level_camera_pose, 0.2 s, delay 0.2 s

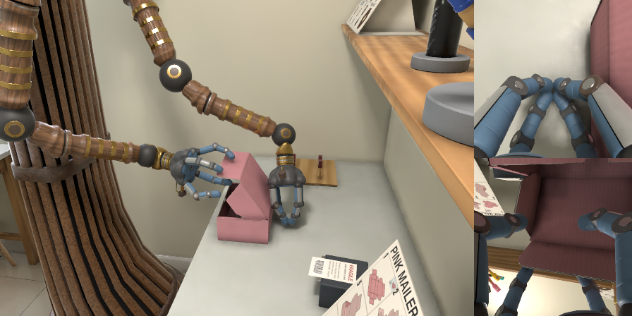R -56 538 1085, 92 10 -38, 34 -69 64, 109, tips 0 -61 179, 59 0 179, 0 69 178, -60 0 179. L 159 699 1079, 3 87 -48, -85 -23 -48, 8, tips 0 14 179, 13 0 179, 0 -13 179, -13 0 179. Base. Camera 1490, -1 40 92, 100 2 0
R486635521592510462534431564109t500500500i500500500m500500500r500500500 L540675520503587452415477452008t500500500i500500500m500500500r500500500 B500500500

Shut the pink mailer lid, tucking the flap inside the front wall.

R478628524587537468549438562100t500501500i501500500m500491500 L540675520504587452415477452007i499500500r501500500
